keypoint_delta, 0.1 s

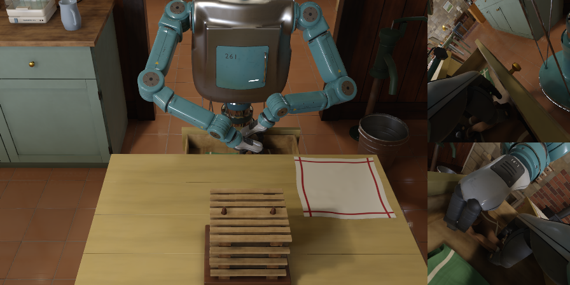R 150 1069 1214, 12 99 0, 99 -12 -1, 16, tips 15 25 124, 15 69 125, 7 44 74. L 151 1069 1303, 12 99 -2, 99 -12 0, 17, tips 15 -25 124, 15 -69 125, 7 -44 74. Base. Camera 1779, 0 62 78, 100 0 0

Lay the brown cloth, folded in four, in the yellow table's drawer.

R500499500496500500505499500t501498500i500502500m500500499 L500499500505500500496502500t500502500i500498500m500500500
